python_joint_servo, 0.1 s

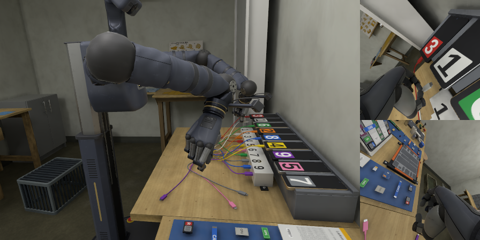R joints 103 66 -118 113 -98 111 -29, 384 -413 148, -18 7 -98, -34 -94 0, 9, tips 18 30 106, 18 64 107, 6 43 74, -10 40 66, -22 39 60. L joints 92 17 -120 68 -95 96 -46, 577 216 75, -19 1 -98, -7 -100 0, 0, tips 17 -38 108, 19 -51 109, 7 -46 62, -10 -44 55, -22 -42 50. Torso joints 706. Base. Camera 388 -951 432, -11 96 -28, 99 9 -5
right.servo_j([1.805, 1.155, -2.063, 1.967, -1.712, 1.935, -0.502])
right.gripper.move(0.009)
right.move_thumb(0.018, 0.030, 0.106)
right.move_index(0.018, 0.064, 0.107)
right.move_middle(0.006, 0.043, 0.074)
right.move_ring(-0.010, 0.040, 0.066)
right.move_little(-0.022, 0.039, 0.060)
left.servo_j([1.601, 0.294, -2.101, 1.193, -1.665, 1.684, -0.806])
left.gripper.move(0.000)
left.move_thumb(0.017, -0.038, 0.108)
left.move_index(0.019, -0.051, 0.109)
left.move_middle(0.007, -0.046, 0.062)
left.move_ring(-0.010, -0.044, 0.055)
left.move_little(-0.022, -0.042, 0.050)
torso.move(0.706)
base.move(0.000, 0.000, 0.000)

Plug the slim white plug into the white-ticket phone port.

right.servo_j([1.804, 1.154, -2.063, 1.966, -1.712, 1.935, -0.502])
right.move_thumb(0.017, 0.030, 0.107)
right.move_index(0.018, 0.065, 0.107)
right.move_little(-0.021, 0.039, 0.060)
left.servo_j([1.594, 0.278, -2.099, 1.147, -1.649, 1.702, -0.841])
left.move_thumb(0.019, -0.053, 0.098)
left.move_index(0.022, -0.036, 0.098)
left.move_middle(0.007, -0.046, 0.063)
left.move_little(-0.021, -0.042, 0.051)
